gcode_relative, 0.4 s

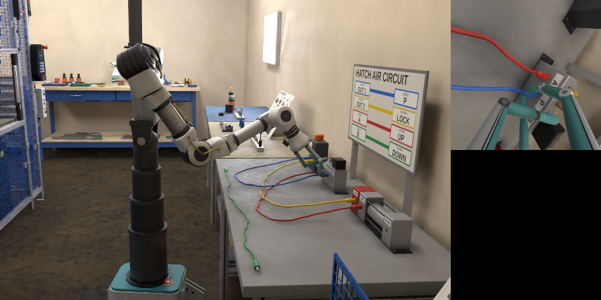R 709 17 54, 58 7 -81, 80 10 59, 35, tips 0 53 154, 9 0 198, -10 0 198. Base. Camera 402 -1666 545, -5 97 -23, 100 5 1

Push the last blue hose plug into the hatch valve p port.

G91 G1 X-5.7 Y-0.4 Z-1.0 A0.0 B0.0 C0.0 S21.8
M100 (base) 0.3 0.1 0.0
